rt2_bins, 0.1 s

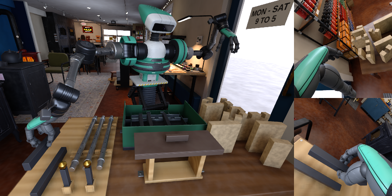R 484 -656 89, 1 0 -100, -30 -95 0, 15, tips 15 33 123, 23 63 125, 7 63 125, -10 42 56, -22 41 51. L 353 361 426, 0 1 -100, -100 0 0, 96, tips 15 12 123, 21 -106 124, 4 -106 125, -13 -107 122, -28 -104 102. Base. Camera 996 -485 455, -84 39 -38, 41 91 4

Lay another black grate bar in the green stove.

0 128 142 141 128 128 128 255 128 128 128 128 128 128 128 128 128 128 128 128 128 128 128 128 128 128 128 128 128 0 128 128 128 128 128 128 128 128 128 128 128 128 128 128 128 128 128 128
